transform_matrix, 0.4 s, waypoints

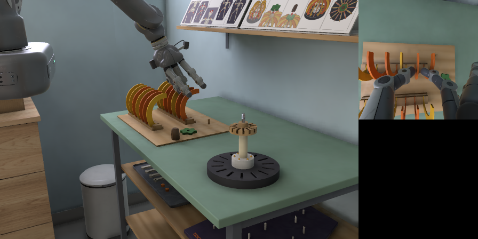R 571 501 123, 39 -3 -92, 17 -98 11, 12, tips 0 -19 176, 30 125 157, 0 16 178, -30 125 157. Base. Camera 232 -800 414, 23 93 -29, 97 -25 -3
matrix: 0.904 0.171 0.391 0.571 0.199 -0.980 -0.030 0.501 0.378 0.105 -0.920 0.123; gripper: 0.012; thumb: 0.000 -0.019 0.176; index: 0.030 0.125 0.157; middle: 0.000 0.016 0.178; ring: -0.030 0.125 0.157
base: 0.000 0.000 0.000

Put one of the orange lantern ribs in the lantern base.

matrix: 0.904 0.172 0.392 0.571 0.198 -0.980 -0.029 0.501 0.379 0.104 -0.920 0.123; gripper: 0.002; thumb: 0.000 -0.014 0.176; middle: 0.000 0.012 0.178
